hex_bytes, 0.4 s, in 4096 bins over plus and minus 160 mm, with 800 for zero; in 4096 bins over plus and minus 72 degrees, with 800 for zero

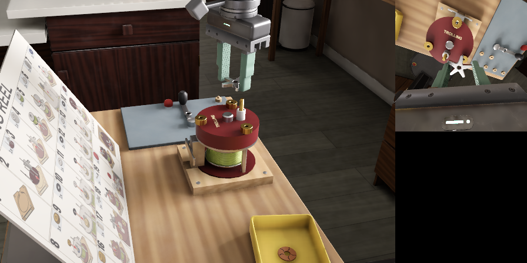R 69 343 733, -1 100 1, -65 -1 76, 45. Camera 515, 0 53 85, 100 -1 0

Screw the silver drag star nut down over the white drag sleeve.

8906BB81E8057F57C6A58
